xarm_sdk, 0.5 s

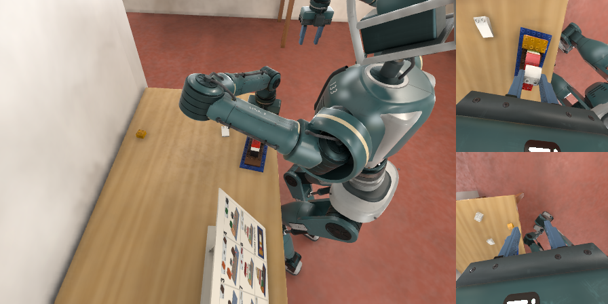R 360 -299 308, 1 0 -100, -72 -70 0, 50. L 312 70 142, -1 0 -100, -90 -44 1, 30. Base. Camera 1 650 815, 38 -48 -79, -77 -64 2
right.set_servo_cartesian([359.7, -298.8, 308.0, -179.8, -0.5, -45.9])
right.set_gripper_position(390)
left.set_servo_cartesian([311.8, 69.7, 142.5, 179.6, 0.0, -63.7])
left.set_gripper_position(235)
base.move(0.0, 0.0, 0.0)

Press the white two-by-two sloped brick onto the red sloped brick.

right.set_servo_cartesian([359.8, -299.0, 308.1, -179.7, -0.5, -45.9])
left.set_servo_cartesian([312.2, 69.7, 137.8, 179.8, 0.0, -63.8])
left.set_gripper_position(0)
